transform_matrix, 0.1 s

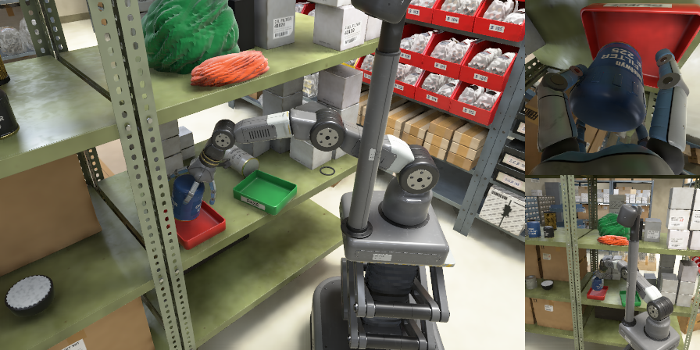R 12 643 142, -1 51 -86, -100 -1 0, 85, tips 0 -51 123, 76 0 122, 0 47 123, -76 0 122. Camera -916 351 861, 82 6 -57, 8 -100 0
matrix: 0.011 -1.000 -0.006 0.012 -0.860 -0.012 0.510 0.643 -0.510 0.000 -0.860 0.142; gripper: 0.085; thumb: 0.000 -0.051 0.123; index: 0.076 0.000 0.122; middle: 0.000 0.047 0.123; ring: -0.076 0.000 0.122

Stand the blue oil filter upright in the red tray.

matrix: 0.011 -1.000 -0.005 0.010 -0.859 -0.012 0.512 0.632 -0.512 -0.001 -0.859 0.126; gripper: 0.070; thumb: 0.000 -0.031 0.121; middle: 0.000 0.019 0.117
